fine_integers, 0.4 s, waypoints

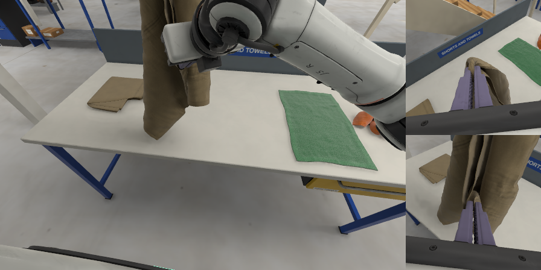R 536 116 1183, 68 44 -58, 54 -84 0, 4. L 632 200 1446, 70 -40 -59, -50 -87 0, 5. Base. Head 9 49. Camera 147 12 1367, 65 10 -75, 15 -99 0
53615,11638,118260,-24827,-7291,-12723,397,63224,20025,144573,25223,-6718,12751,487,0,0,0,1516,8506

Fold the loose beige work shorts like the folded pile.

51099,9230,121043,-26279,-6327,-11822,260,65170,22923,141876,26209,-5346,12679,0,-2,-10,-2,1509,8506
